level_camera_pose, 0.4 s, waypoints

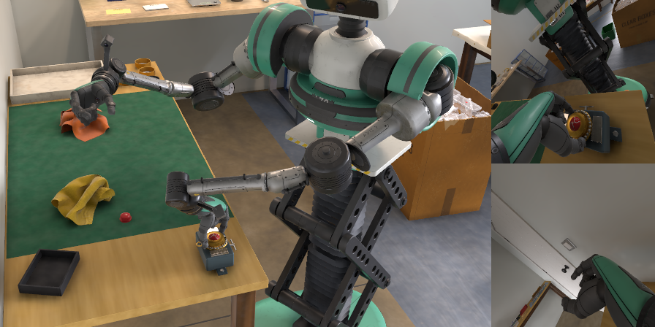R -312 602 1164, 52 10 -85, -85 -6 -53, 24, tips 15 20 124, 15 74 125, 6 44 75, -10 40 66, -21 39 59. L -58 922 1133, 0 100 2, -59 2 -81, 32, tips 15 -14 125, 15 -78 125, 6 -44 74, -10 -40 66, -21 -39 59. Base. Camera 983, 1 53 85, 100 -2 0
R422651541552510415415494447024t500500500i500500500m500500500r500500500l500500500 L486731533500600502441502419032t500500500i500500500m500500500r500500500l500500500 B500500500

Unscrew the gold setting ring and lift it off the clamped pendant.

R422651541552510415415494447023t500501500i499500500 L486731533501600502469502405012t501484498i501515498m500500497r500500497l501500497
